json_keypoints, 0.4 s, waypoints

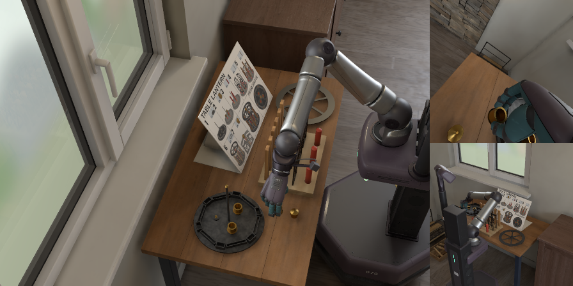R 388 416 93, 0 0 -100, 13 99 0, 23, tips 15 26 124, 24 63 126, 6 64 125, -10 42 56, -22 42 51. Base. Camera 237 1405 1631, 22 -61 -77, -96 -27 -5
{"arm": {"points": [388.0, 416.3, 212.9, 385.4, 394.8, 92.9, 391.0, 437.1, 92.8], "thumb": [14.7, 25.8, 124.0], "index": [24.0, 62.8, 125.7], "middle": [6.3, 64.3, 124.9], "ring": [-10.3, 42.0, 56.1], "little": [-21.8, 41.6, 51.4]}, "base": [0.0, 0.0, 0.000]}

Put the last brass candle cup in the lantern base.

{"arm": {"points": [388.2, 418.1, 212.2, 386.4, 403.5, 92.2, 390.1, 431.4, 92.1], "thumb": [15.9, 39.2, 120.5], "index": [22.7, 55.2, 123.5], "middle": [5.7, 58.1, 122.5], "ring": [-10.1, 42.0, 56.0], "little": [-21.5, 41.6, 51.4]}, "base": [-4.5, 67.2, 0.001]}
